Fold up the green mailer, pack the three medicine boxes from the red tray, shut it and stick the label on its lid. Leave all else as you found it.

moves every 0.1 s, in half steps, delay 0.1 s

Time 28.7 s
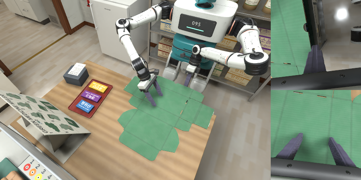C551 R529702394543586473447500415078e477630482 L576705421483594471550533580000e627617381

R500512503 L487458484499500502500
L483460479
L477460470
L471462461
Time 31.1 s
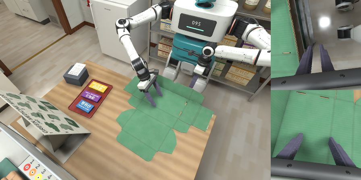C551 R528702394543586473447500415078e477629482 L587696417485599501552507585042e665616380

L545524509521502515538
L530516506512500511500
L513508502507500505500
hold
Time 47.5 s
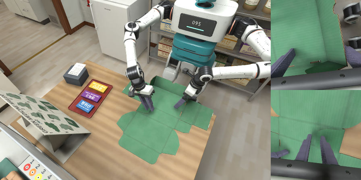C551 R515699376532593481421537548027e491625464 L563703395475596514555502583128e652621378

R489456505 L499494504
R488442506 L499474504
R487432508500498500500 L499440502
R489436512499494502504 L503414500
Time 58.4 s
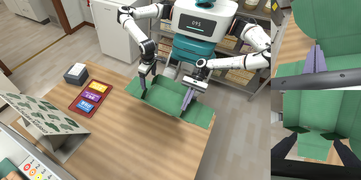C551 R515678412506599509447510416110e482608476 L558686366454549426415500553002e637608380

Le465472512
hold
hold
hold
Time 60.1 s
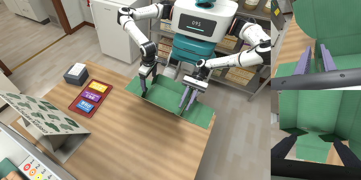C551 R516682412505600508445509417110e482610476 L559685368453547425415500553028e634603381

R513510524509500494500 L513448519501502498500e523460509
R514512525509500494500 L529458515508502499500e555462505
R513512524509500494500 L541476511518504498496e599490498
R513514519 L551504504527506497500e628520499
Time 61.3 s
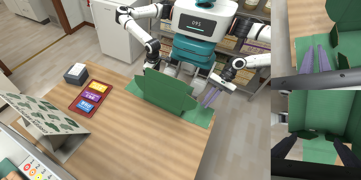C551 R521685420503600505445506417106e479610480 L590687370452581467421477557010e696615395

R496514495503500500490 L557530499533508494500
R495514494 L560528498533508494500
R495514494499500502489 L559528500533508494491
R493516493495500504500 L556528500532508493500
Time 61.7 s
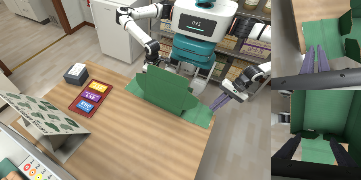C551 R520686418504600506445507417077e480611479 L603693370454589491423466554000e703619401

R493514493493500503494 L552524500529508493500
R496516495495500504500 L539518500522506496500
R496514495495500504500 L523512502514504498500
R497516498 L510506500507502497500
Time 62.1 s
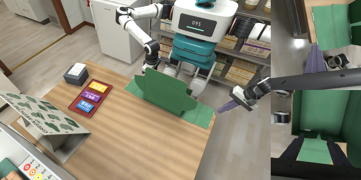C551 R519686416501600502445502417068e480611479 L612698369457590510424458550000e703619401

hold
hold
R497516500502500501492
hold
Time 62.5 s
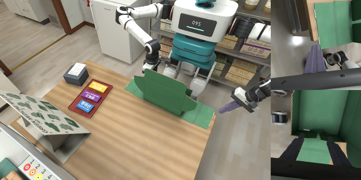C551 R519686416501600500445500417068e479611480 L614698370458590513424458550000e703619401

R497516500501500498500
L500500500
hold
hold
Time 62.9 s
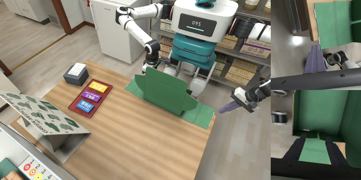C551 R518687416501600500445500417060e479611480 L614698370458590512424458550000e703619401

L498516499
L498534499
L497554500
L493566503500498500510
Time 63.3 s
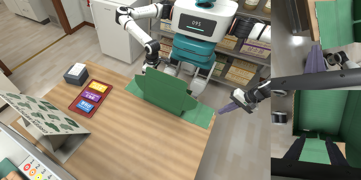C551 R518687416501600500445500417060e479611480 L613702370458590513424458550000e702620400

L479548512500498500508
L469514520500500500519
L475468514
L485432507500500500527
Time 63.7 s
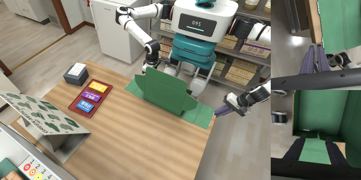C551 R518687416501600500445500417059e479611480 L609711373458590513424458549009e699620397

L483416507
L475416507500500500540
L467420509500500500540
L458426512502500501540
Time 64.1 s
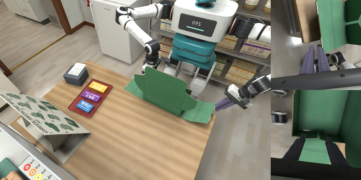C551 R518687416501600500445500417060e479611480 L605693374458590512424458549020e699617398

L444434517502500501533
L433444522500500500526
R499512502 L428460526
L424476528500500500508e442466467
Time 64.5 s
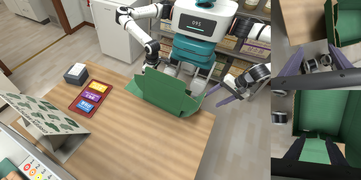C551 R518687416501600500445500417060e479611480 L593679379458590512424458549076e691612392

L426494529502500504500
L434508527504500505500
L448524525504500508500
L457532523506500512484
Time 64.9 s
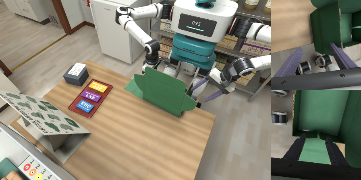C551 R518687416501600500445500417060e479611480 L579678384457589514425456549084e682608387

L464540524508500513500
L469542520509500511478
L474538516504500505500
L482532512496500495476
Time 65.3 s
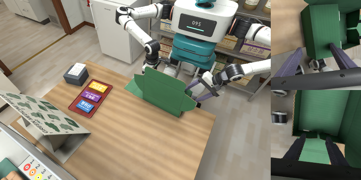C551 R518687416501600500445500417060e479611480 L570687390449584519429446546067e677613384

L488522506490500483500e452474486
L493514503484500474500e434456486
L496512502479500471500
L497512500477500470500
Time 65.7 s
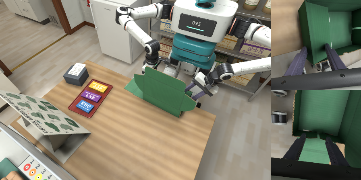C551 R518687416501600500445500417060e479611480 L568691392461591511423461550054e664606381

L498514499479500471500
L500518497479500471496
L503518495480500469500
L509516491480498469487
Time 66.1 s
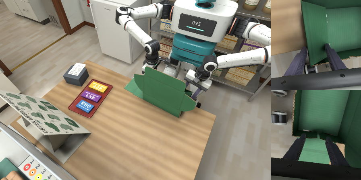C551 R518687416501600500445500417060e479611480 L568694392479598497418484554054e650600381

L514512490480498469500
L515510489482500470492
L515508489486500475493
L511506491490500483490
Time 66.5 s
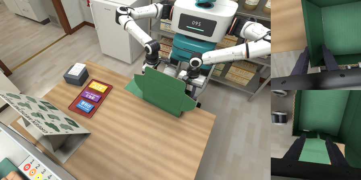C551 R518687416501600500445500417060e479611480 L571696390504598481417514554033e631596384

L514504490494500491493
L518504488
L515504489500500497490
hold
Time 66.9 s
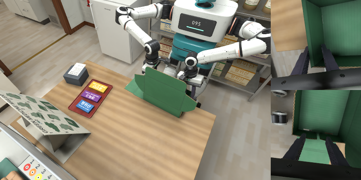C551 R518687416501600500445501417060e479611480 L572696389509597478418520553034e630595385

L508504496497500493490
L507504497497500493490
L507504497497500493490
L507506497497500493490
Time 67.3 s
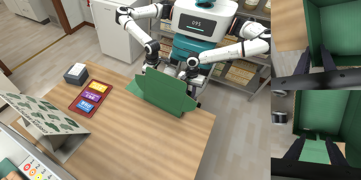C551 R518687416501600500445500417060e479611480 L573696388507597479418518554026e631595384

L505506496497500493490
L504506498496500492490
L504508498495498489500
L503508500493498485500e456494513
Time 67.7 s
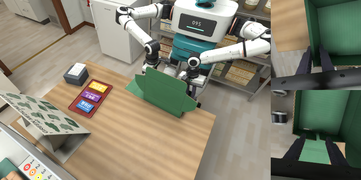C551 R518687416501600500445500416060e479611480 L573695388507597478418518554020e632595384

L503510500489500480500
L503510500487498476500
L500512500488498479492
L500512500489500480490
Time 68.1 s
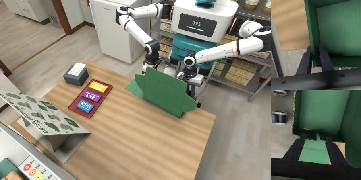C551 R518687416501600500445500417060e479611480 L574696387518594471420531552022e622594388

L501512498491500484490
hold
L500510500497498490512
hold
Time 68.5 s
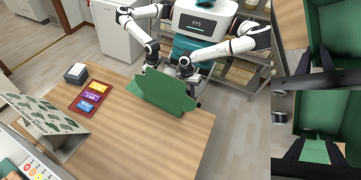C551 R518687416501600500445501417060e479611480 L574696387522593469422536551034e619595389

hold
L501500498497500498500
hold
hold
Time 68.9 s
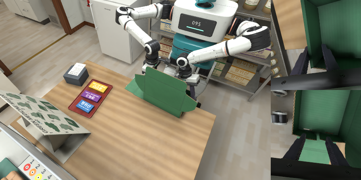C551 R518687416501600500445501417060e479611480 L574697387525591467423539550036e617595389

L495486504
L490472510
L486454517
L483440520
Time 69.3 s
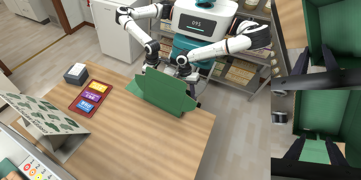C551 R518687416501600500445501417060e479611480 L573693389525591467423539550036e617592391

L479448509503500510500
L475468494507502522500
L475482480512504535500
L472490471513506544500
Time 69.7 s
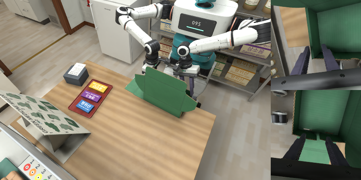C551 R518687416501600500445501417060e479611480 L568683390513595470420528552036e627588389

L475496473512504538500
L479500481509504529500
L486514488505502518500
L495530494
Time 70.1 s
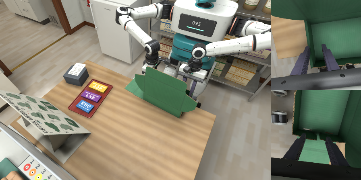C551 R518687416501600500445501417060e479611480 L563682385487597478417502556036e641592384

L500532497e495508497
L500526500500500500500
L501532498
L501534498
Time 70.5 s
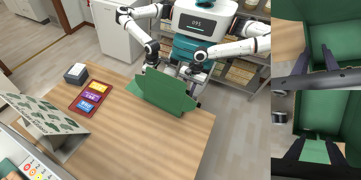C551 R518687416501600500445500417060e479611480 L563685385486596477417501556036e640592384

L501524498
R500508500 L502512497
R499496502 L509500494
R499480502 L516490487
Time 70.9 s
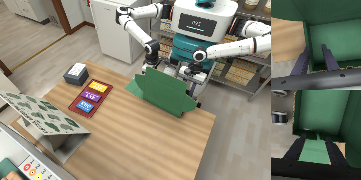C551 R518687416501600500445501417060e479611480 L563685385487597477417502556036e640592384

R497458505501508498500 L524494483
R492450511501516496493e492474521 L526510484
R483474517499524492500e483486535 L517532490
R478504524500532490488 L505544496
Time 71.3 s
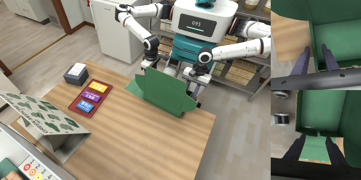C551 R517678418503600500438502422060e477607485 L568686381486597478417500556036e646594383

R477518526500534490500 L498540499
R477518526500534490483 L500530500500500500464
R479516527498534489500 L500516500
R477518526498534489494
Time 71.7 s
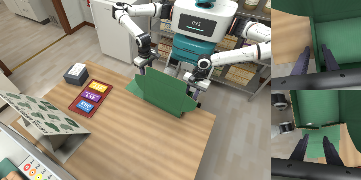C551 R512682424511599498420508440043e472610495 L568693381486597479417500556036e645597382

R476518524501534488500 L500502500
R478516524501534488495
R478516524500534490500
R477516523500534490495
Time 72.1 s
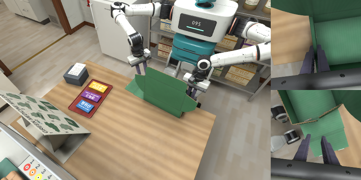C551 R507685429519598493408515464032e469614506 L568694381486597479417500556009e645597382

R476516524500534490500
R477518526498534489495
R477518526498534489500
R477516523500534490495
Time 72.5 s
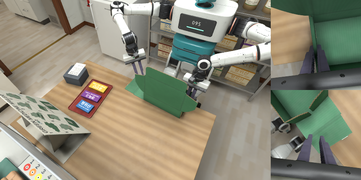C551 R502689435524596486403523489022e467618518 L568694381486597479417500556009e645598382

R477516523500534490500
R476516524500534490495
R474516523501534488500
R475516522499534487497
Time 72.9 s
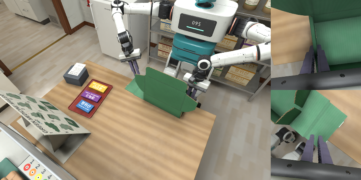C551 R496692440527594479406530515012e468620530 L568694381485597479417500556009e645598382

R475516522498534489500
R477516523500534490493
R476516524500534490500
R475514522500532490500
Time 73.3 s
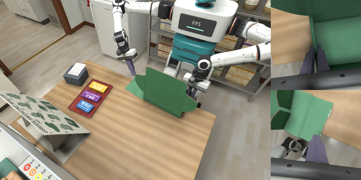C551 R491696445529591471416539539000e470622541 L568694381486597479417500556009e645597382

R481510516500524493500
R489508509501514496500
R495504504
R499502502500502500500
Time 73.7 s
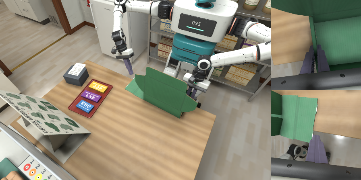C551 R487698449528590466425543551000e472623545 L568694381486597479417500556009e645597382

hold
hold
R501514498
R503532500
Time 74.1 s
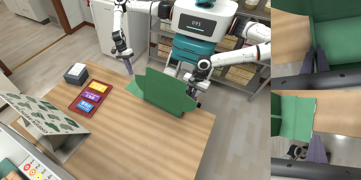C551 R487699449528590466426543551000e472623545 L568694381486597479417500556009e645597382

R504554498
R508566496500500500510e492506477
R519548487499500502508
R530512477499500502519
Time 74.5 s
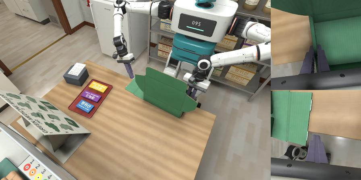C551 R489709448528590466426543551000e471624542 L568694381486597479417500556009e645598382

R526468484
R511432491500500500530
R515416489
R518416485498500499540
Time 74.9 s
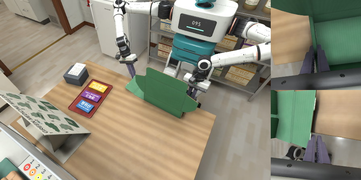C551 R493702445527590466425542551006e470623540 L568694381486597478417500556009e645598382

R524420480500500500540
R535426471500500500540
R542434461500500500522e492474455
R551444455501500498516
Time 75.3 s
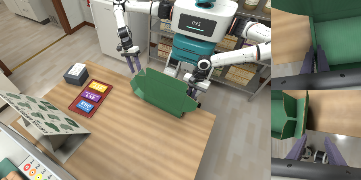C551 R499685439527590466425542551064e469618535 L568694381486597478417500556009e645598382

R557460450
R559474446498500499508
R559492451497500498500
R554508457496500495500
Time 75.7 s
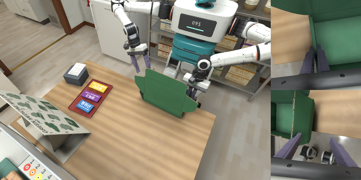C551 R512677428528590466425542551084e468615521 L568694381486597478417500556009e645597382

R547524467496500492500
R539534471492500490483
R533540477492500487500e499514487
R529542479494500488478e499514487
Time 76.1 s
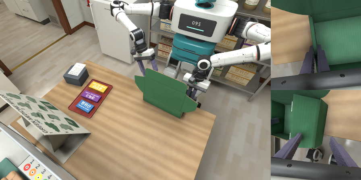C551 R522683421534586462428550549084e468617514 L568694381486597478417500556009e645598382

R524536483498500496500e502514477 Le499492502
R517534490504500505480
R509522494510500517500
R507516497516500526500
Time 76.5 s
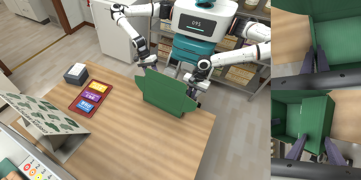C551 R526690418534586462429550549054e468618507 L568694381486597478417500556009e644597382

R506512495518500530500
R505514496518500530500
R502516497518500530500
R501518498518502530494
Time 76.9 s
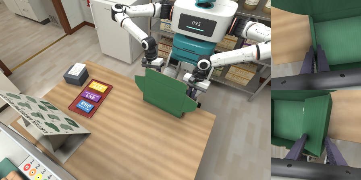C551 R527692417514596475420526555054e474612490 L568694381486597478417501556009e644597382

R497518500518500530500
R492518504520500531490
R487514508520500531487e546478437
R482510512519500528481e545480446
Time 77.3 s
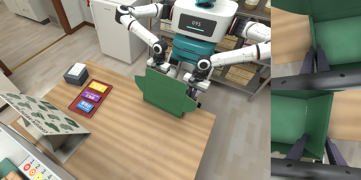C551 R526695418491599490418498557045e483607475 L568694381486597478417500556009e644597382

R486508510516500523500
R488506506510500517490
R487502508506500509500
R486502510
